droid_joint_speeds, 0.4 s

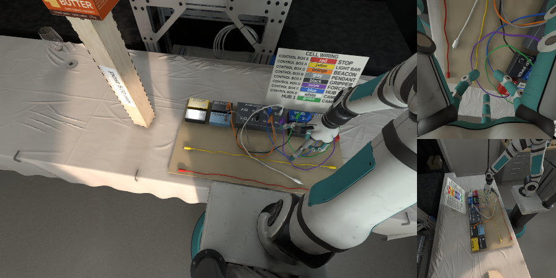R joints 23 12 132 3 36 14, 415 -140 190, 0 3 -100, 78 -62 -1, 135, tips 0 -118 127, 112 -37 129, 13 18 146, -50 69 147, -21 -7 147. Torso joints 662. Base. Camera 5 197 870, 46 8 -88, 17 -99 0

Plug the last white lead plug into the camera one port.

[0.47, 0.02, 0.46, 0.07, -0.45, 0.26, 0.15, 0.000, 0.000, 0.000, 0.000, 0.000, 0.000, 0.000, 0.000, 0.000, 0.000, 0.000, 0.000, 0.000, 0.000, 0.000, 0.000, 0.000, 0.000, 0.000]
